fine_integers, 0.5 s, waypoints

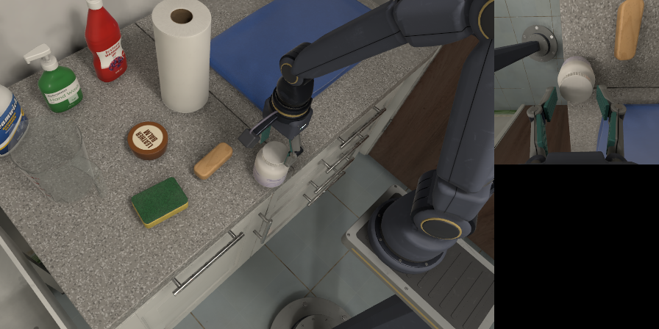R 388 32 108, 0 0 -100, 100 3 0, 60. Camera 168 418 776, 30 -41 -86, -69 -72 10
38791,3155,10777,-21924,-22488,74,6027

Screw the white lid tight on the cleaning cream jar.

38789,3159,10774,-21920,-22490,76,4429
